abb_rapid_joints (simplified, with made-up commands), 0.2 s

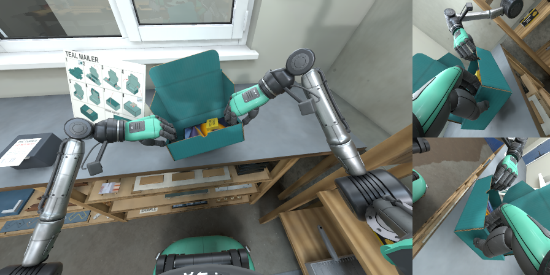R joints 47 34 -21 111 77 -99 -52, 471 -132 935, 20 -4 -98, -10 99 -6, 4, tips 15 34 124, 20 53 126, 3 55 126, -12 57 120, -27 55 109. L joints 15 25 -2 120 83 -77 -60, 444 93 894, 26 -45 -85, -8 87 -48, 5, tips 15 -34 124, 21 -54 123, 4 -53 126, -12 -55 121, -27 -55 109. Torso joints 211. Base. Head -4 40. Camera 154 -5 1256, 64 -5 -77, -6 -100 1
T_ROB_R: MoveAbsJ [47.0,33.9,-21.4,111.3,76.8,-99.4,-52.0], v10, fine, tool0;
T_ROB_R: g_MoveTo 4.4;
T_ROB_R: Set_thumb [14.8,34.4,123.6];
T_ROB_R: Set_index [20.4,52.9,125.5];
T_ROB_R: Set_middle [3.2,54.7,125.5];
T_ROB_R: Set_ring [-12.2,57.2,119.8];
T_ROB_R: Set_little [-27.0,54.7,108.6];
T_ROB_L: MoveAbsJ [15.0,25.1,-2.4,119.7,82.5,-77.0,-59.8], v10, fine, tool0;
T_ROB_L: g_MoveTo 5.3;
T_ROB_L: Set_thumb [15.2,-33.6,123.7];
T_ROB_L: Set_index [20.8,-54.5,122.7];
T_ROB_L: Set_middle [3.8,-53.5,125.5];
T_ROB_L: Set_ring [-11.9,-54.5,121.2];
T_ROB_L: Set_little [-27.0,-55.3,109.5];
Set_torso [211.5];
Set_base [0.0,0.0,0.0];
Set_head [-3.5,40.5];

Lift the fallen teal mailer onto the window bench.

T_ROB_R: MoveAbsJ [46.8,33.7,-21.5,111.2,76.8,-99.0,-52.2], v20, fine, tool0;
T_ROB_R: g_MoveTo 0.0;
T_ROB_R: Set_thumb [19.4,58.5,114.3];
T_ROB_R: Set_index [19.8,42.4,121.3];
T_ROB_R: Set_middle [4.4,47.3,122.0];
T_ROB_R: Set_ring [-11.5,54.2,118.3];
T_ROB_R: Set_little [-26.9,54.6,108.6];
T_ROB_L: MoveAbsJ [15.0,24.9,-2.6,119.8,82.4,-76.6,-59.8], v20, fine, tool0;
T_ROB_L: g_MoveTo 0.4;
T_ROB_L: Set_thumb [18.2,-55.8,115.6];
T_ROB_L: Set_index [20.0,-49.8,120.2];
T_ROB_L: Set_middle [4.1,-47.0,122.5];
T_ROB_L: Set_ring [-10.8,-44.5,116.0];
T_ROB_L: Set_little [-27.1,-55.3,109.5];
Set_base [-0.4,0.0,0.0];
